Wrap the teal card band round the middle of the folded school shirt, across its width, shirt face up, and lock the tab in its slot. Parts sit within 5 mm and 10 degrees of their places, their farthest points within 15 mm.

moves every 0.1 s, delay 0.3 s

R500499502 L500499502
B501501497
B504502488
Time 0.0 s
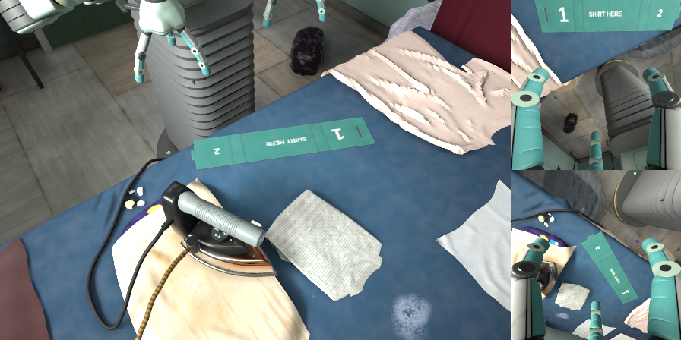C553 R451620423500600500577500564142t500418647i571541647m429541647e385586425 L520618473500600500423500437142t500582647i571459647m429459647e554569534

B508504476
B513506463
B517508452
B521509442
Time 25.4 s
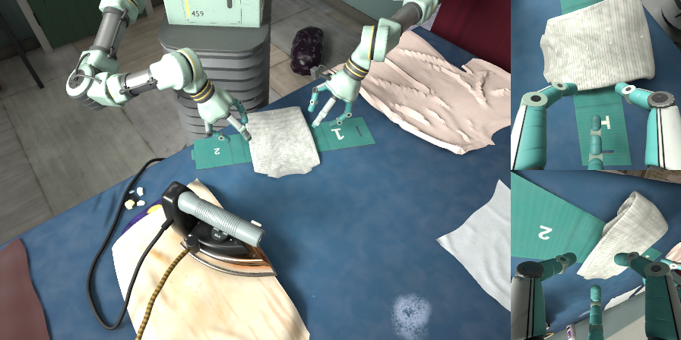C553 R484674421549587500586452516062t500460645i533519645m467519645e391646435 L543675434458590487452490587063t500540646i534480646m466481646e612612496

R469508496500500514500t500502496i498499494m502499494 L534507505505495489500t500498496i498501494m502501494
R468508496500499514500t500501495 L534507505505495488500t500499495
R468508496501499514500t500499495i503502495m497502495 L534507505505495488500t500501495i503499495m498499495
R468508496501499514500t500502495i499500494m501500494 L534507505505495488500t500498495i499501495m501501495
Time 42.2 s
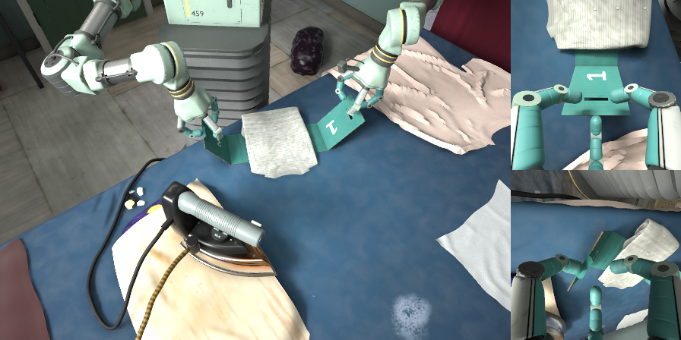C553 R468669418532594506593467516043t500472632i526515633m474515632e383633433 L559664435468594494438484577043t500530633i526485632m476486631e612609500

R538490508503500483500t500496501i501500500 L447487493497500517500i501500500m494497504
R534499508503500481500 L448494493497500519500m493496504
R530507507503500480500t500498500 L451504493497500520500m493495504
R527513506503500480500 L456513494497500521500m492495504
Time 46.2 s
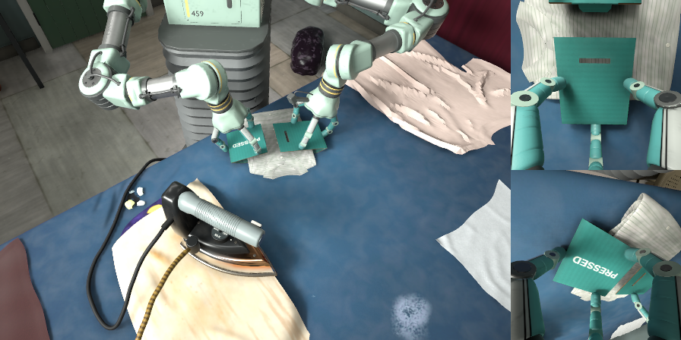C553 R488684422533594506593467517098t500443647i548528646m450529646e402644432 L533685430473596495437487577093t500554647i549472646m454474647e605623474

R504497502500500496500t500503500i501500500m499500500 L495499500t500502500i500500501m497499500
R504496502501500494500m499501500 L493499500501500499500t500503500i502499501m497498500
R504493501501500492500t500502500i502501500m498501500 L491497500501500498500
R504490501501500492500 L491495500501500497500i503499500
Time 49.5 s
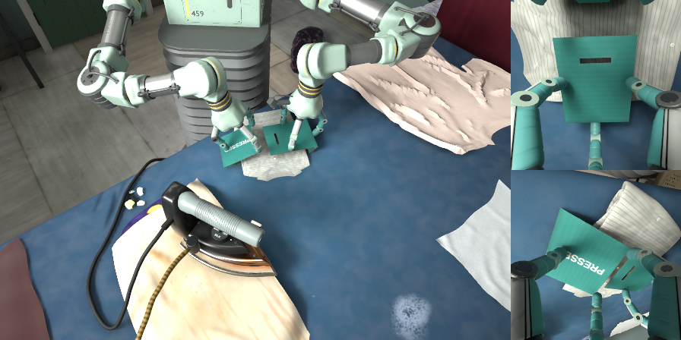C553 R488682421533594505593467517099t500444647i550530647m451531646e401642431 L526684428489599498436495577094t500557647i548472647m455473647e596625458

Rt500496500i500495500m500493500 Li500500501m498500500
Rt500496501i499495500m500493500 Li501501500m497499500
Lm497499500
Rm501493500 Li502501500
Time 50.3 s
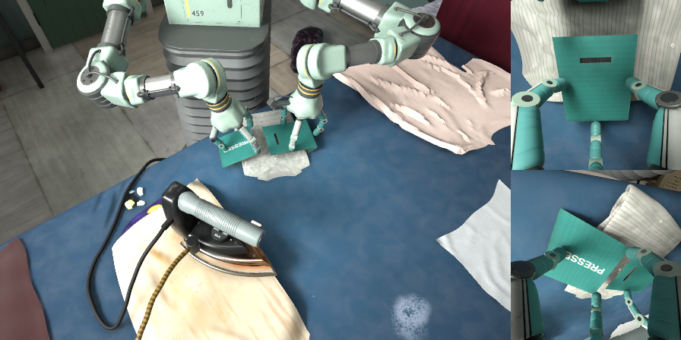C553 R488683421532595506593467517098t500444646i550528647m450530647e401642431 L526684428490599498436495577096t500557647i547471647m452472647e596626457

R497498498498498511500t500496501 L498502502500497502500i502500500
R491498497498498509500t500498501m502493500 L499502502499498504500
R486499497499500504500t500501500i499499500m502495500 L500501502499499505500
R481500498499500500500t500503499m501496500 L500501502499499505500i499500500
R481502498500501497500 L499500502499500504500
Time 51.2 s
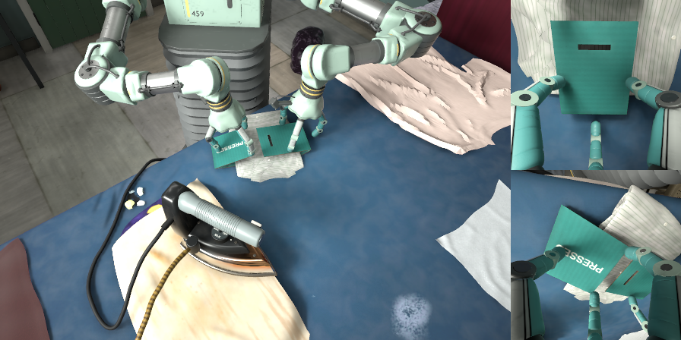C553 R484683420522597504595477520098t500442647i550527646m450526646e402637430 L525685429484599497434492575098t500557647i551472647m451472647e598626461

Li497500500
Rm502497500
Rm502498500
Ri499497500
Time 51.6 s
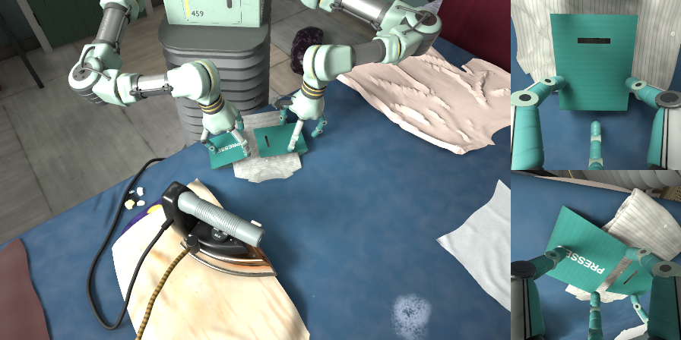C553 R481683419527596505594473520098t500443646i549529647m450528647e398639431 L525685429482598496434491575098t500557647i550472647m451472647e599626462

R498498500501501494500 L496498499500501501500i497500500
R496495500503502488500 L492498497499501503500
R493493499504502483500 L489498496499501504500
R491493499504501481500t500500501 L486498496i499500500
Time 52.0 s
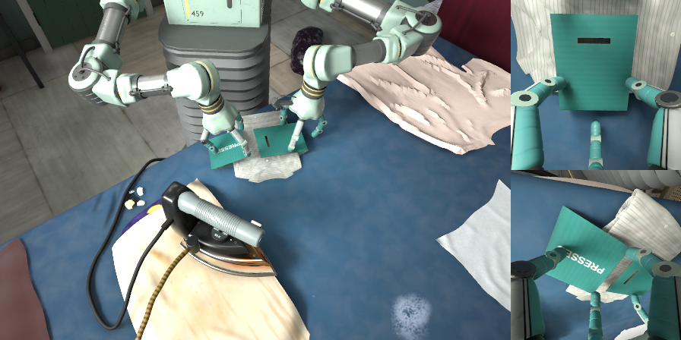C553 R481684419527596505594473520098t500444646i549529647m451528647e398639431 L525685429482598496434491575097t500557647i550472646m451472647e599627462

R489496499503501484500 L486498497500501502500
R489499500i500500499m500500499 L486498498i501500500
R490502500501500495500i500501500m499502500 L489499498500500501500
R492503500500500499500t500496500i501502500 L492499499i502500500
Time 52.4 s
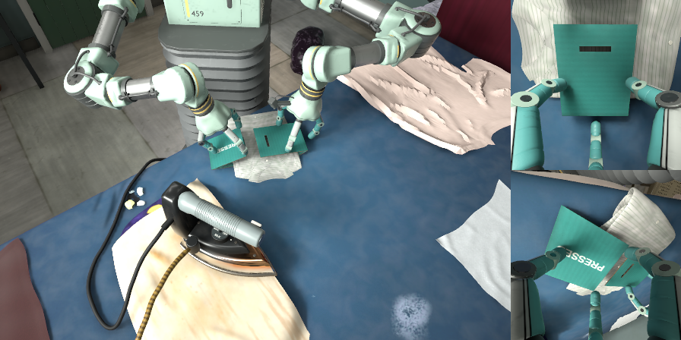C553 R480681419541591508589458517095t500444647i549527647m452526647e392644434 L522685427479598496435489576096t500557647i547471646m451472647e598627461

R494503500500500501500 L495500500
Rt500495500 Li502500501
Rt500495500
Rt500495500 L498499501i502501501
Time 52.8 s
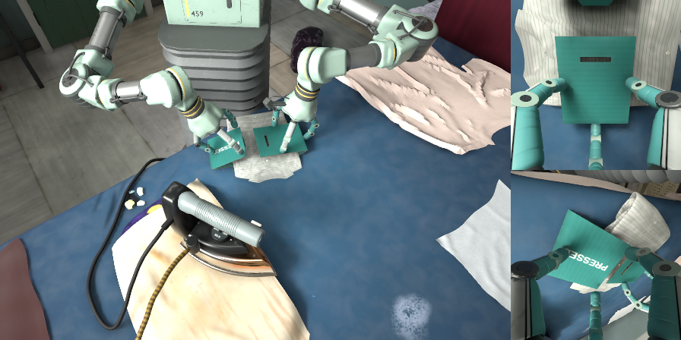C553 R477681418546589509587454517095t500446647i549528647m451528647e387647437 L519685427478597496436488576096t500557647i548471646m451472647e596628458

R499499501 L499499501500500500500i502501500
Rt500495500 Li502501500
Rt500495499
hold
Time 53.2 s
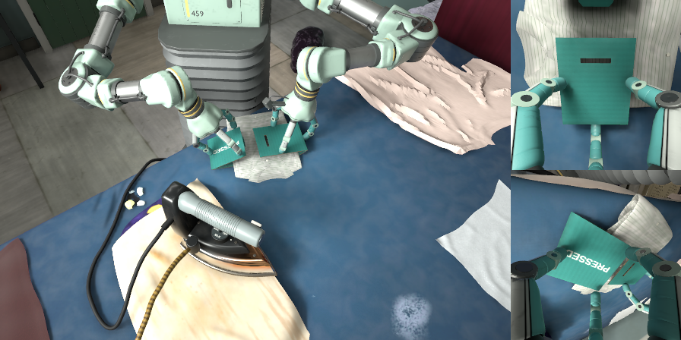C553 R476682418545589508588455517097t500444647i549528647m451528647e386647437 L519685427477597495435489576097t500557647i549471647m451472647e596628458

Rt500499499
Rt500501500
hold
Rt500502501
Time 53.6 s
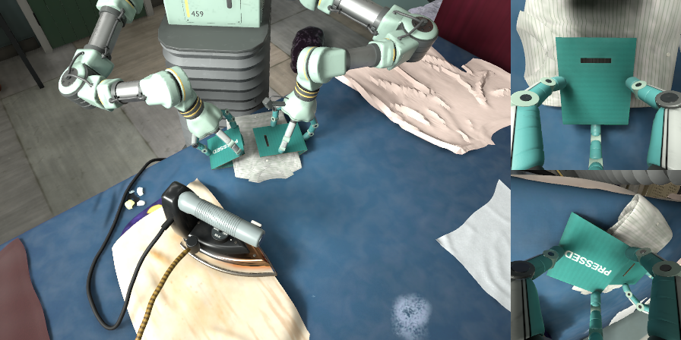C553 R476682418545589509587454517100t500439646i549528647m451528647e386647437 L519685426477597495435488575097t500557647i550472647m451472647e596628458

R499500502t500502500 L499500501501501499500
R499500502500500499500t500503500
Rt500503500 Li500499500
Rt500504500
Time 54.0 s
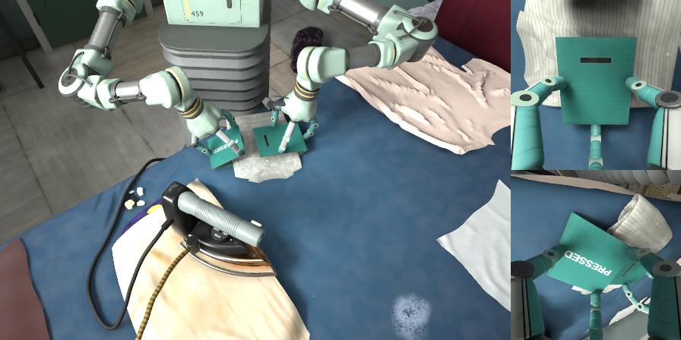C553 R476682418545589509587454517099t500440647i549528647m451528647e386647437 L519685427477597495435488576098t500557647i550472647m451472647e596628458

hold
L499500501500500500500i499500500
Rt500504501
hold
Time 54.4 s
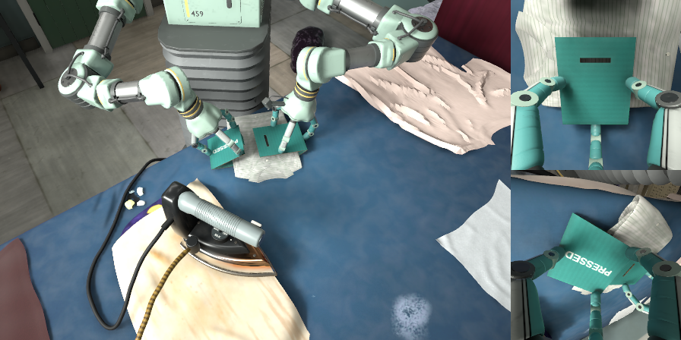C553 R476682418545589509587454517099t500441646i549528647m451528647e386647437 L519685427478597496436489576098t500557647i550472646m451472647e596628458

R500499501500500500500t500505501
R497500501499500502500t500505500 L499500501501500499500
R494501500499500505500 L498500500501501498500
R493503500498500507500 L497500500
R494504500498500508500 L497501500501500497500
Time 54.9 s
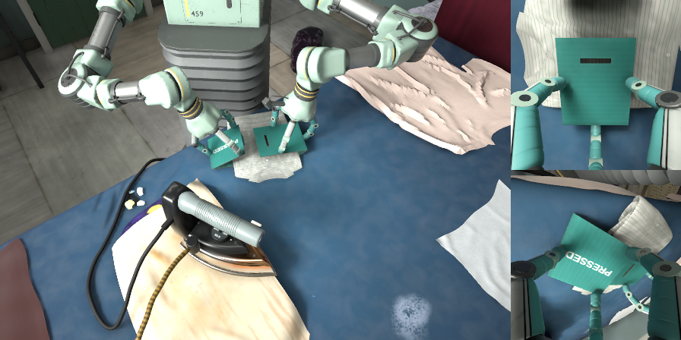C553 R476682418545589509587454516098t500442647i549528647m451528647e386647437 L519685426477597495436489576097t500557647i549471646m451472647e596628458

R497504500498500508500 L497501501i500500501
R500503501499500507500t500499500 L497502501501500498500
R502503501499500506500t500498500 L497502501
R503502501t500497500
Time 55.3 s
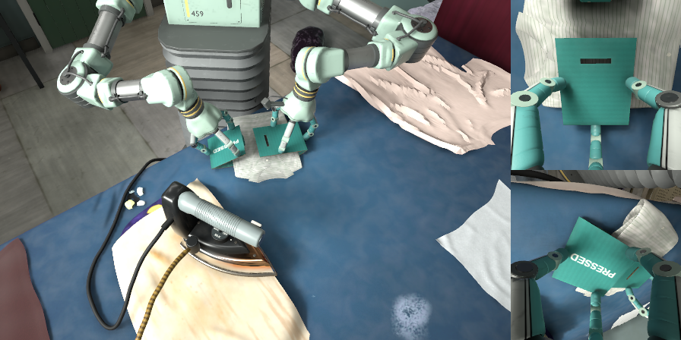C553 R474683418540591507590459517095t500447647i549528647m451528647e386645436 L519685426479598496436490576097t500557647i549472646m451472647e595628457

Rt500497500
Li503501501
Rt500498500
L498501501502500499500
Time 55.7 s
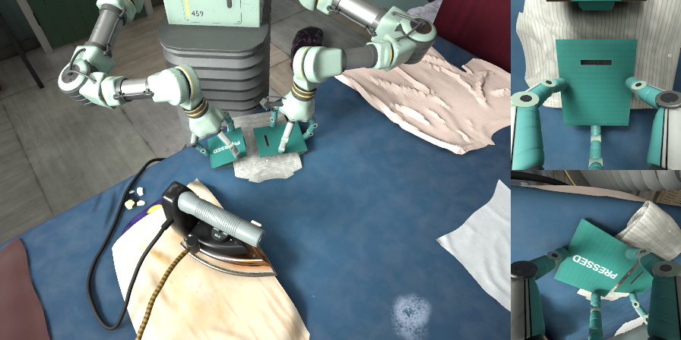C553 R475684418534594506592466518096t500445647i549528647m451528647e389643434 L518685426480598495436491576096t500557647i547471646m451472647e595628456

Li502501500
hold
hold
R497498501500500496500t500498500
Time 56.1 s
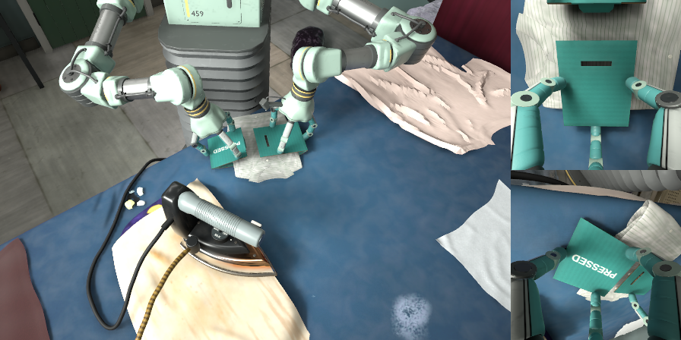C553 R475684418533594506593467518097t500444647i549528647m451528647e390643434 L518685426480598495436491576098t500557647i550471647m451472647e594629456

R495496501501501491500 L499501502501501500500i499501501
R494495500502501487500
R494495500503501485500 Li498501501
R497496501502500487500
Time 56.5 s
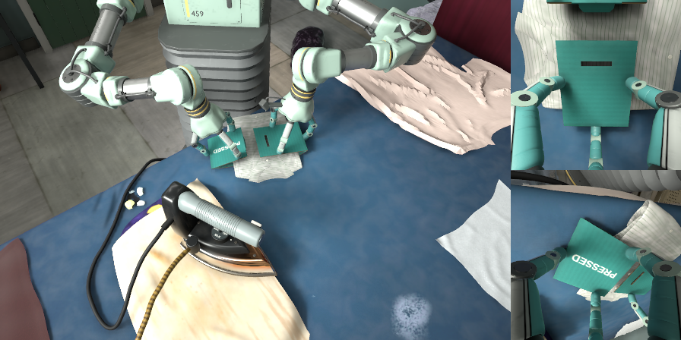C553 R475684418533594506592466518097t500443647i549528647m451528647e389643434 L518685426481598496436491576099t500557647i551471646m451472647e594629455

R500497501502500490500 Li497502500
R502498502 Li497502500
R503497502 L500501501i496503500
R503497502
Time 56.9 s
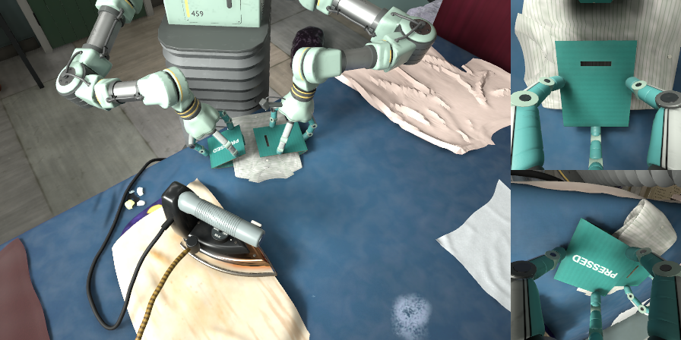C553 R474683418543590508588456516098t500443647i549528647m451528647e384648438 L518685426480598496436490576099t500557647i551471647m451472647e594629456

R503495502500500500500t500501501
R503495502t500502500 Li496503500
R503494502499500502500t500503500 Li495503500
R503494502499500502500t500504500 Lt500499500
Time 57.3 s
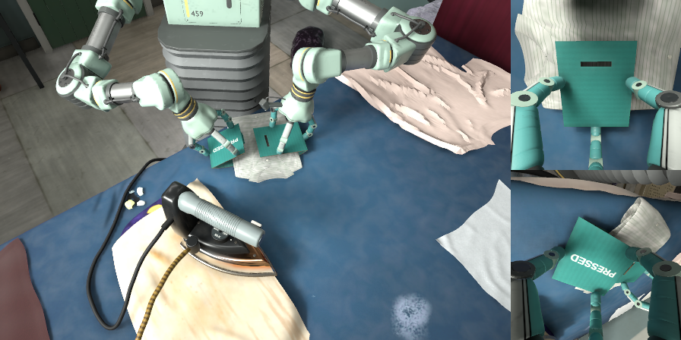C553 R474682418548587509586451516099t500441646i549528647m451528647e383649439 L518685426480598496436490577099t500557647i551471646m451472647e594629456

R503494502499500503500t500505500
Rt500506500
Li495504501
Rt500505501 Li494504501
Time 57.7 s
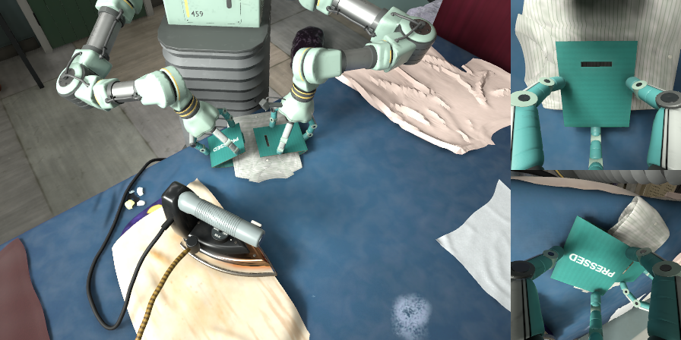C553 R475681418547588508586452516100t500440646i549528647m451528647e384648438 L518685426480598496436490577099t500557647i551471646m451472647e594629456

Rt500499500
hold
hold
R498499501499500503500 Li493504501
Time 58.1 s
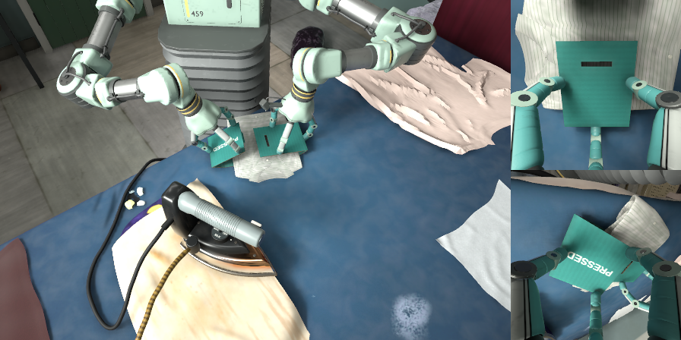C553 R476680418545589508587454516096t500445647i549528647m451528647e385646437 L518685426480598496436490577098t500557647i551471646m451472647e594629456

R495500500499500506500 Lt500498501
R492502500499500505500
R490504499500500501500 Lt500499500i493504500
R491507500501500496500
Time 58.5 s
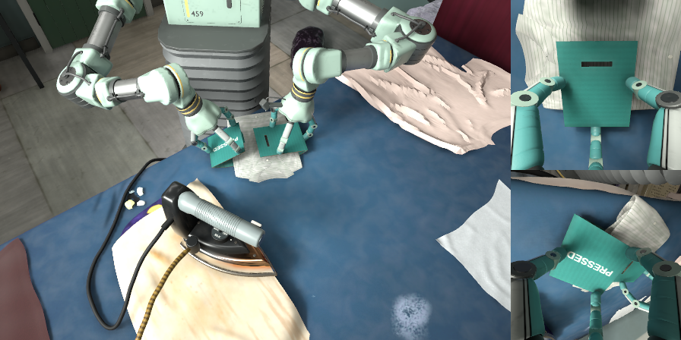C553 R476680418545589508587454516097t500444646i549528647m451528647e385646437 L518685426480598496436490577098t500557646i550471647m451472647e594629456

R494507500501500494500 L499501503
R499505501
R503503501500500498500
R506501503
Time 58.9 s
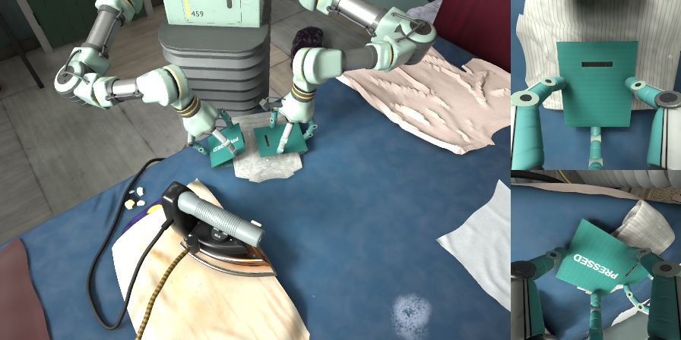C553 R473682418543590508588456516097t500444646i549528647m451528647e384645437 L518685426480598496436490577097t500556647i550472647m451472647e594629456

R507500503500500501500
R507499503499500502500
R506499502499500503500
R506498502 L500501502501500499500
